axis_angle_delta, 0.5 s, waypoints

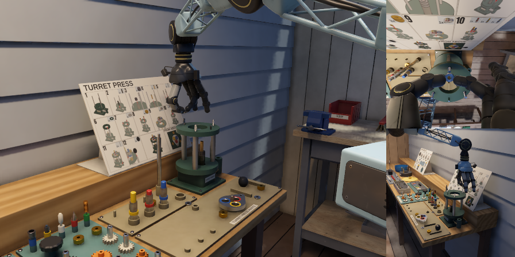R 969 46 257, 0 -5 -100, 38 -93 4, 14, tips 0 -22 158, 30 95 176, 0 15 160, -30 94 176. Camera -99 604 488, 85 -47 -24, -48 -88 2

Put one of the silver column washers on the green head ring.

position: 0.2 0.0 -1.1; rotation: 0.47 -0.77 0.44 0.7; gripper: 0.0; thumb: 0.0 0.5 -0.2; index: 0.0 0.0 0.0; middle: 0.0 -0.7 -0.3; ring: 0.0 0.0 0.0
